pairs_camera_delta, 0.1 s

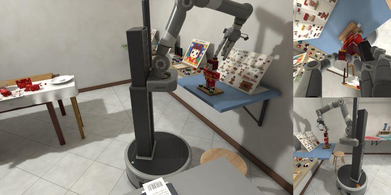R 559 -330 1330, -19 74 64, -54 47 -70, 17, tips 0 -22 175, 30 94 176, 0 18 177, -30 97 176. Base. Camera 1427, -7 -89 -45

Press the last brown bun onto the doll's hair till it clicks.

position x=-52 y=-16 z=+7 rotation rx=-1.0 ry=+13.6 rz=+10.5 grip=-15 thumb thumb_x=+0 thumb_y=+20 thumb_z=-9 index index_x=+0 index_y=+1 index_z=+0 middle middle_x=+0 middle_y=-32 middle_z=-16 ring ring_x=+0 ring_y=+0 ring_z=+0 | base forward=+0 left=+0 turn_left=+0.0
